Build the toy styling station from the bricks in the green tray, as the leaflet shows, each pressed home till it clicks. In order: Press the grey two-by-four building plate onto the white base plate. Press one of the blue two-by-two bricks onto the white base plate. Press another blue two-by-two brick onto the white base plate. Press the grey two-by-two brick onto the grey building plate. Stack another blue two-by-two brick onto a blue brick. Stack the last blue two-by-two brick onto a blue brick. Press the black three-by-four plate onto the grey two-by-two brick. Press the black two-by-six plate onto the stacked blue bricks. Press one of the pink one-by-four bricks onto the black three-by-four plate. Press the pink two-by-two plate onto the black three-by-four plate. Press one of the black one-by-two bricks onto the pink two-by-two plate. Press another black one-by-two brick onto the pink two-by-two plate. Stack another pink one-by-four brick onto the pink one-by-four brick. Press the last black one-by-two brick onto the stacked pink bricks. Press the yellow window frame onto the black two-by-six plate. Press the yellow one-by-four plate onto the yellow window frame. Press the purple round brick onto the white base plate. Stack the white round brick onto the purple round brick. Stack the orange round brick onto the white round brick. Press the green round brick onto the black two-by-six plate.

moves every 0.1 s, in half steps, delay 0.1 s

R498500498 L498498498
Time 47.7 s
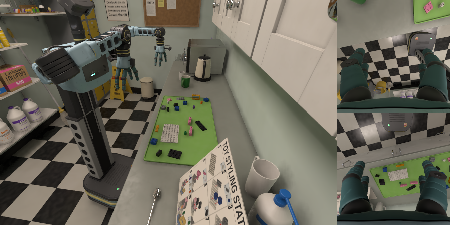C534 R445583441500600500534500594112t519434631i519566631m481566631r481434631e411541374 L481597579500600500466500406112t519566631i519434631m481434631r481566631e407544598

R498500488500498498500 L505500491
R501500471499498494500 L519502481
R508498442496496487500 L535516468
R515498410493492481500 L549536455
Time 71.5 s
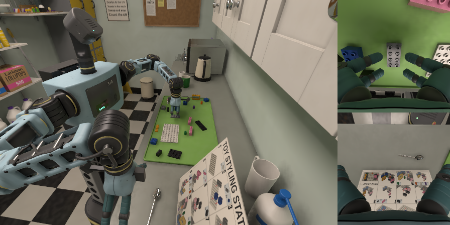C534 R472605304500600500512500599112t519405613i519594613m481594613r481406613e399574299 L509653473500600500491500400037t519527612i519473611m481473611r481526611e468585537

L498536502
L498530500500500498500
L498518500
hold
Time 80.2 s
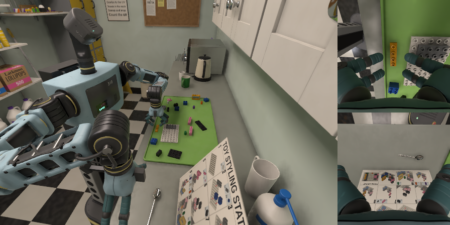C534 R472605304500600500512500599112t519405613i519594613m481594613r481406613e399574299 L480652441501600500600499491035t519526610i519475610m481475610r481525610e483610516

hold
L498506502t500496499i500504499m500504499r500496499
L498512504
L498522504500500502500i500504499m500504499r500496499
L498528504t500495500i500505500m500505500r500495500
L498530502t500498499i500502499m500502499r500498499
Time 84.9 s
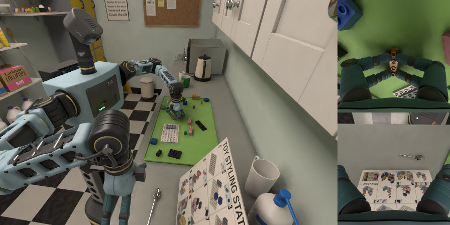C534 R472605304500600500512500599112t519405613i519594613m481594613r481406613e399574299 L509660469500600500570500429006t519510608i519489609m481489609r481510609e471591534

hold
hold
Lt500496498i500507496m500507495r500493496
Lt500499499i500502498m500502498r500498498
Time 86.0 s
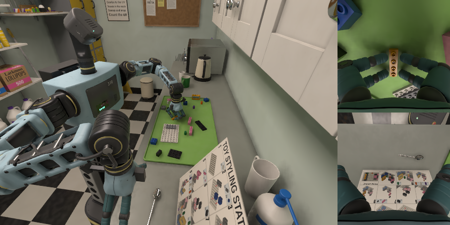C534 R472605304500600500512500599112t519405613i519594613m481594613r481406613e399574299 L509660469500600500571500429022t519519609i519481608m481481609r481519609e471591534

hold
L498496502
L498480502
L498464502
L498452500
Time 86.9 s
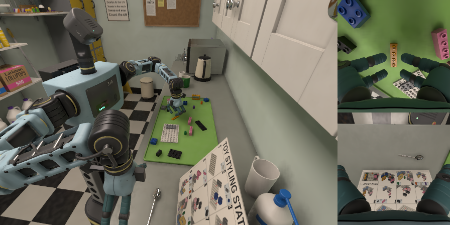C534 R472605304500600500512500599112t519405613i519594613m481594613r481406613e399574299 L509651469500600500571500429023t519519609i519480608m481480609r481520609e470588535

hold
hold
Lt500502503i500498503m500498503r500502503
Lt500512513i500489513m500489513r500511513
Lt500527521i500472522m500472522r500528522
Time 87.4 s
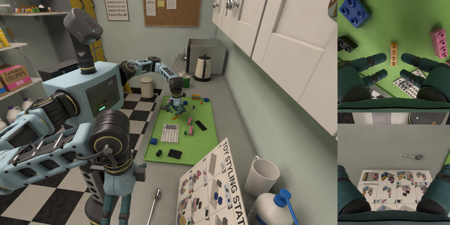C534 R472605304500600500512500599112t519405613i519594613m481594613r481406613e399574299 L509651469500600500571500429028t519522613i519478612m481478612r481522612e470588535

Lt500537519i500461520m500461520r500539520
Lt500535510i500464512m500465511r500535511
Li500479503m500479503r500521503
Li500488499m500488499r500512499
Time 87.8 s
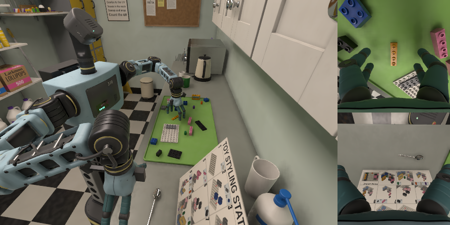C534 R472605304500600500512500599112t519405613i519594613m481594613r481406613e399574299 L509651469500600500571500429108t519563632i519439632m481439632r481561632e470588535

Li500495499
Lt500501500
L500490502500498500500t500488500i500512500m500512500r500488500
L504474506500494500500t500488500i500512500
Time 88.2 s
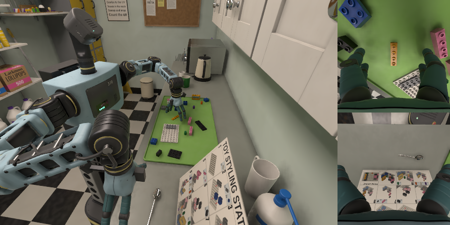C534 R472605304500600500512500599112t519405613i519594613m481594613r481406613e399574299 L509651469500600500571500429112t519564632i519436631m481436631r481564631e470588535

L517458517498478502500t500489499i500512500m500512500r500488500
L534448534496456504500t500490499i500510499m500511499r500490499
L555452553494430504500t500489500i500511500m500511500r500489500
L572464568492410504500t500488500i500511500m500512500r500489500
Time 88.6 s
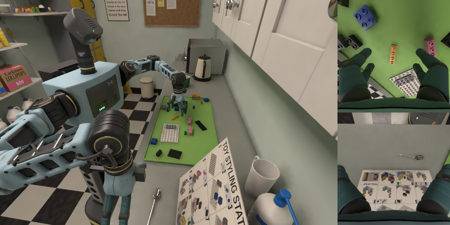C534 R472605304500600500512500599112t519405613i519594613m481594613r481406613e399574299 L514643474499600498584500446081t519548631i519451631m481451631r481549631e469585536

L582478577490398503500t500488500i500512500m500512500r500488500
L585490581488394503500t500488500i500512500m500512500r500489500
L585496583488392499500t500489500i500512500m500512500r500488500
L585498583488392497500t500495500i500506500m500505500r500490500
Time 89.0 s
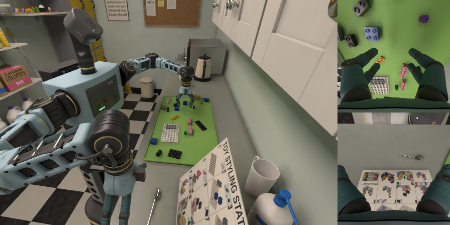C534 R472605304500600500512500599112t519405613i519594613m481594613r481406613e399574299 L529641487500600490600501504054t519534631i519464631m481465631r481536631e467582537

L585498583490390495500t500496500i500505500m500505500r500495500
L585500581490390493500
L585500581492390492500t500494499i500509499m500509499r500493499
L583500581493392490500t500498499i500503499m500503499r500496499
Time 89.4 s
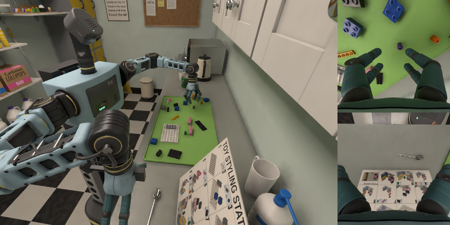C534 R472605304500600500512500599112t519405613i519594613m481594613r481406613e399574299 L544640501509599487578501563044t519530631i519469631m481470631r481531631e467583537

L584500579495392488500t500501500i500501500m500501500r500499500
L584500579497392488500t500502500
L586500577499390486500t500501501e538528474
L588500577501390486500e546528465
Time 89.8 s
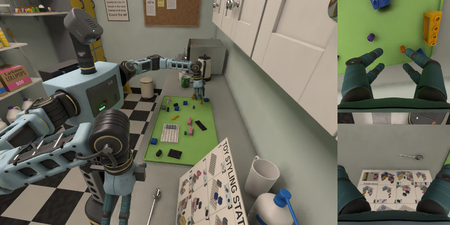C534 R472605304500600500512500599112t519405613i519594613m481594613r481406613e399574299 L557641513520598492533501594043t519530631i519471631m481471631r481529631e470586535

L584500573501394486500e553528457
L578502569503402486500
L563506556505418488500
L544516539506442492500
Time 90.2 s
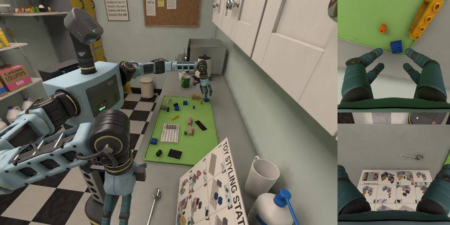C534 R472605304500600500512500599112t519405613i519594613m481594613r481406613e399574299 L572641527527596508468501595043t519529631i519470631m481471631r481529631e481592527

L525518521506464494500
hold
L504504502
hold
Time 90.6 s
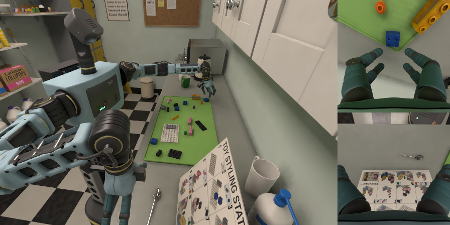C534 R472605304500600500512500599112t519405613i519594613m481594613r481406613e399574299 L576644530527595514453500588043t519529631i519470631m481471631r481529631e484593523

hold
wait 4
L496496498
hold
hold
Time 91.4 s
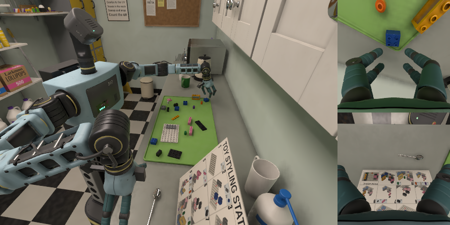C534 R472605304500600500512500599112t519405613i519594613m481594613r481406613e399574299 L576644530527595515453500588043t519529631i519470631m481471631r481529631e484593523

hold
L494504496500506500500
L492510494498510500500
L492526494498512500500
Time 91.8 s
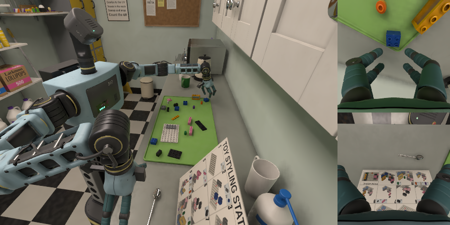C534 R472605304500600500512500599112t519405613i519594613m481594613r481406613e399574299 L576644529528595514456500590043t519529631i519470631m481471631r481529631e483593523

L494538496
L496542498500506500500
L496536500
L496522500
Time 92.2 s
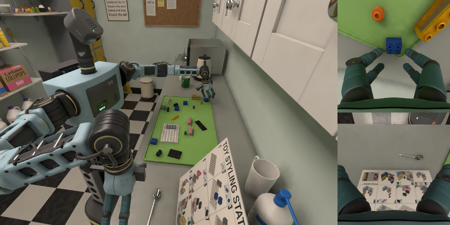C534 R472605304500600500512500599112t519405613i519594613m481594613r481406613e399574299 L575651529528595512459500591043t519529631i519470631m481471631r481529631e483595523

hold
hold
L498498500
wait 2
Lt500488500i500512500m500512500r500488500
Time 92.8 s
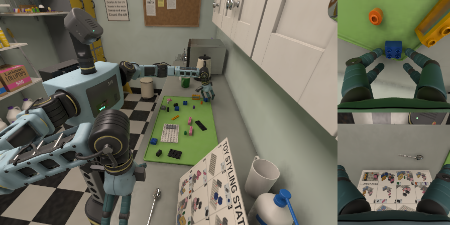C534 R472605304500600500512500599112t519405613i519594613m481594613r481406613e399574299 L575652529528595512459500591043t519529631i519470631m481471631r481529631e483596523

Lt500487500
Lt500487500i500512500m500512500r500488500
Lt500496498i500506498m500505498r500494498
Lt500489495i500519493m500514494r500485494
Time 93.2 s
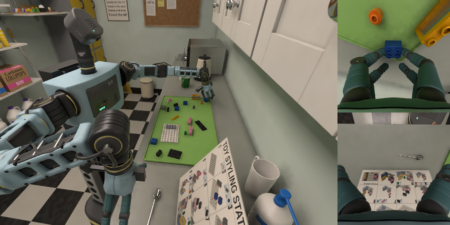C534 R472605304500600500512500599112t519405613i519594613m481594613r481406613e399574299 L575652529528595512459500591028t519521632i519477632m481482631r481518631e483596523

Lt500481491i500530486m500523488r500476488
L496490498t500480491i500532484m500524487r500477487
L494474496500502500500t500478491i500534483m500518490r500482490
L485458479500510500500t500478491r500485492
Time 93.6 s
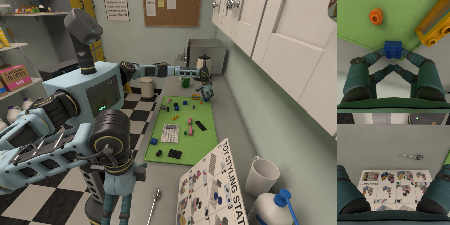C534 R472605304500600500512500599112t519405613i519594613m481594613r481406613e399574299 L575652528528595512459500591025t519519630i519478631m481494625r481505625e483595523

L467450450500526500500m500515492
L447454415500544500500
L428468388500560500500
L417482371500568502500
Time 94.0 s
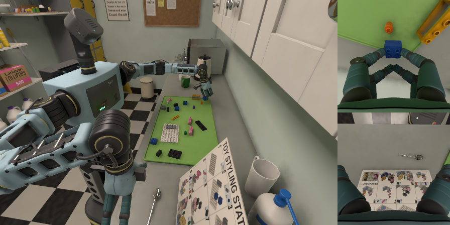C534 R472605304500600500512500599112t519405613i519594613m481594613r481406613e399574299 L569643517531595507479500598025t519519630i519478631m481494626r481505626e476591530

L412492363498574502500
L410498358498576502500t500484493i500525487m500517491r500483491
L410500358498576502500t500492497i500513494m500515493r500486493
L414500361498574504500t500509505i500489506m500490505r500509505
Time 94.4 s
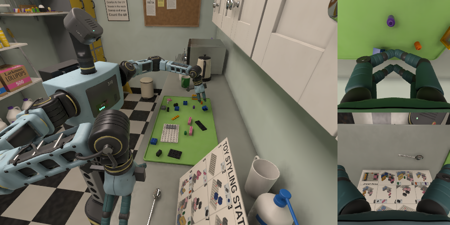C534 R472605304500600500512500599112t519405613i519594613m481594613r481406613e399574299 L554642493531595494522499598000t519506626i519496625m481494626r481505626e471587535

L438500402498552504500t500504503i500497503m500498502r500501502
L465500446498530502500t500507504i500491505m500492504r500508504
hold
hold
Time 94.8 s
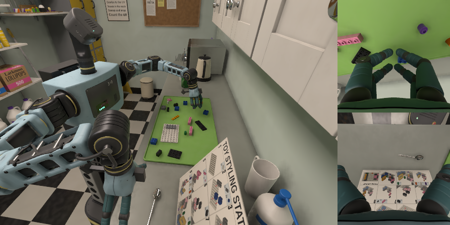C534 R472605304500600500512500599112t519405613i519594613m481594613r481406613e399574299 L546643480528595487543499590009t519513631i519489630m481488630r481511630e470587535

hold
L518498501502502502500t500508500i500491500m500491500r500510500
L540498500504502506500t500515500i500484500m500484500r500516500
L574498498507506512500t500514500r500515500
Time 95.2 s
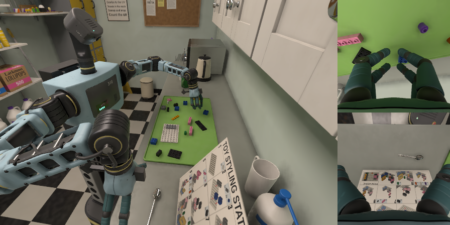C534 R472605304500600500512500599112t519405613i519594613m481594613r481406613e399574299 L548643481527595487544500590018t519518631i519483631m481483631r481517631e471587535

L594500500509508519500
L590506497509508519500
L568510496507506512500
L538508496506504506500
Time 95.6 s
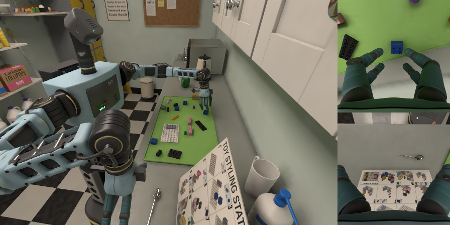C534 R472605304500600500512500599112t519405613i519594613m481594613r481406613e399574299 L563643481517598490548501588042t519529631i519471631m481471631r481529631e483596523

hold
hold
hold
hold
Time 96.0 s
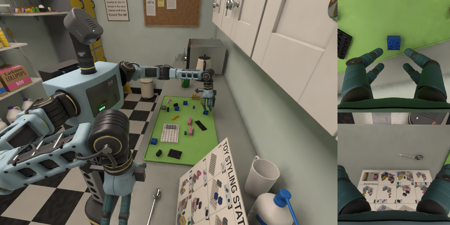C534 R472605304500600500512500599112t519405613i519594613m481594613r481406613e399574299 L566644480515599491549500587043t519529631i519471631m481471631r481529631e488598517

hold
hold
L498508502500498498500
L498516502
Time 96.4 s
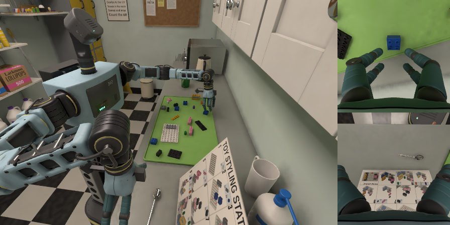C534 R472605304500600500512500599112t519405613i519594613m481594613r481406613e399574299 L566644480515598491549500587043t519529631i519471631m481471631r481529631e488598517

L500530502
L500538500500498500500
L498538500
L498530500
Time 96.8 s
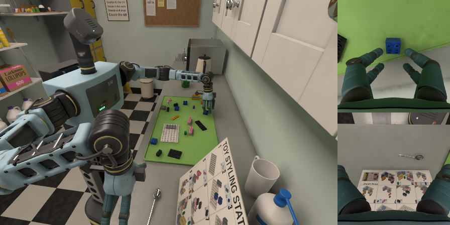C534 R472605304500600500512500599112t519405613i519594613m481594613r481406613e399574299 L566650480515598492548500588043t519529631i519471631m481471631r481529631e488599516

L498518500
hold
hold
hold
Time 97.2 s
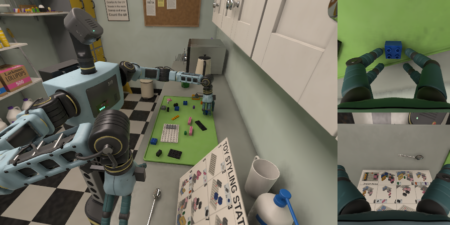C534 R472605304500600500512500599112t519405613i519594613m481594613r481406613e399574299 L566653480515598492548500588043t519529631i519471631m481471631r481529631e487600516

Lt500494500i500506500m500505500r500494500
Lt500488500i500512500m500512500r500488500
Lt500487500i500512500r500488500
Lt500492500i500511500m500512500r500489500
Lt500496498i500507497m500504498r500496498
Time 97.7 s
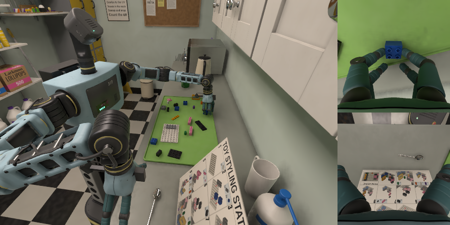C534 R472605304500600500512500599112t519405613i519594613m481594613r481406613e399574299 L566653480515598492548500588028t519521632i519477632m481481631r481518631e487600516

Lt500488495i500519492m500513494r500486494
L496498500t500480490i500530485m500522488r500477487
L496490500t500479491i500531485m500522489r500477488
L498482502t500477490i500534483m500517491r500483490
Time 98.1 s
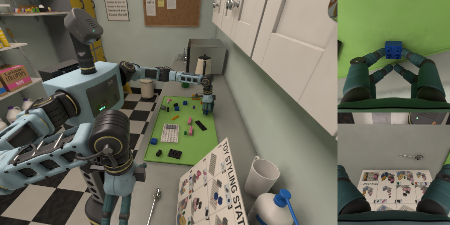C534 R472605304500600500512500599112t519405613i519594613m481594613r481406613e399574299 L566652480515598492548500588025t519520630i519478631m481494625r481505625e487600516

L498476500t500478491r500486493
L498476500
hold
hold
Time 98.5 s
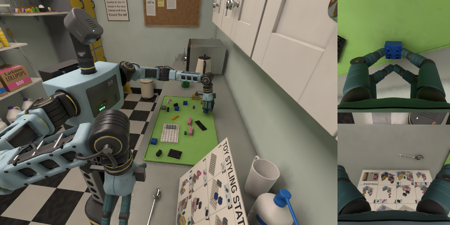C534 R472605304500600500512500599112t519405613i519594613m481594613r481406613e399574299 L566649480516598492548500588025t519520630i519478631m481494625r481505626e488599516

L498496502
hold
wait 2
L492486494500504500500
L483476483500508500500
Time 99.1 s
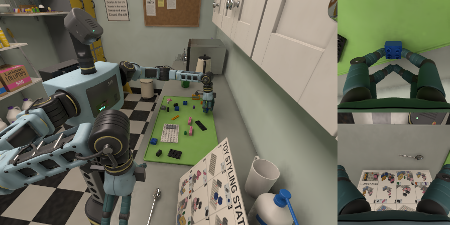C534 R472605304500600500512500599112t519405613i519594613m481594613r481406613e399574299 L566649480515598492548500588025t519520630i519478631m481494625r481505626e488599517

L464468460500520500500
L442472438500532500500
L419480413500544500500
L404490396500552500500
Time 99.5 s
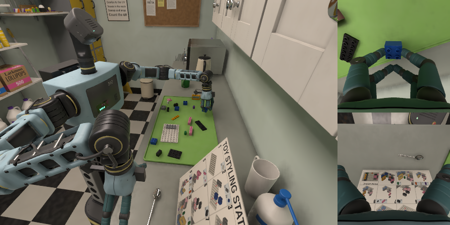C534 R472605304500600500512500599112t519405613i519594613m481594613r481406613e399574299 L562644475515598490556500583025t519520630i519478631m481494625r481505626e487598518

L397496386500558502500
L393500382500560502500
L391500381498560502500
L391500381498560502500
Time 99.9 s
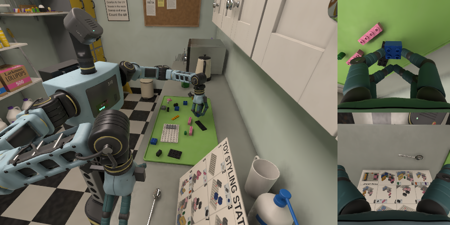C534 R472605304500600500512500599112t519405613i519594613m481594613r481406613e399574299 L543643454511598487581499558025t519520630i519478631m481494625r481505626e486600518

L391500381498560502500
L391498381500560502500
L393498380500562502500
L395500382500560502500
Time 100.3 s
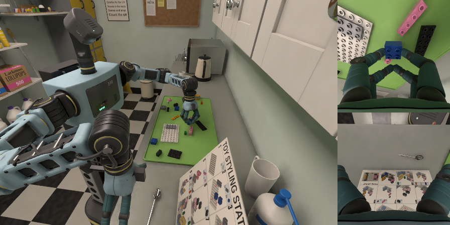C534 R472605304500600500512500599112t519405613i519594613m481594613r481406613e399574299 L525643434506598484596499527025t519520630i519478631m481494625r481505626e490604510

L402506392500556502500
L415510409498546502500
L440522438498532502500
L464528464498520502500
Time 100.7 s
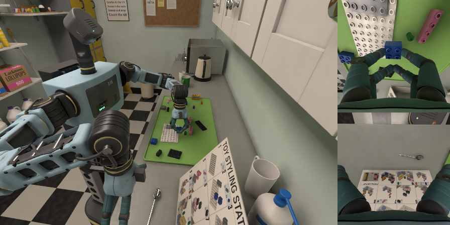C534 R472605304500600500512500599112t519405613i519594613m481594613r481406613e399574299 L509645416500599483600500496025t519519630i519478631m481494625r481505626e494608498

L485524487
L494514498
hold
hold
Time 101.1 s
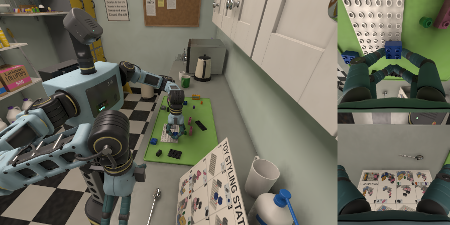C534 R472605304500600500512500599112t519405613i519594613m481594613r481406613e399574299 L506648413498599483600500490025t519519630i519478631m481494625r481505626e494610496

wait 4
L500500504
hold
hold
hold
